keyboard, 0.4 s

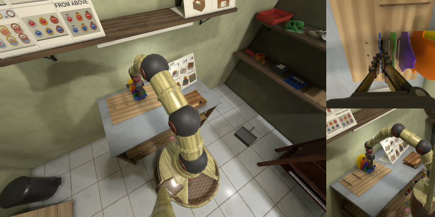R -204 802 645, 0 100 1, -43 -1 90, 2. Base. Camera 873, 0 85 53, 100 0 0

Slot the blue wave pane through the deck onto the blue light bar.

> d15 r30 s2 x2
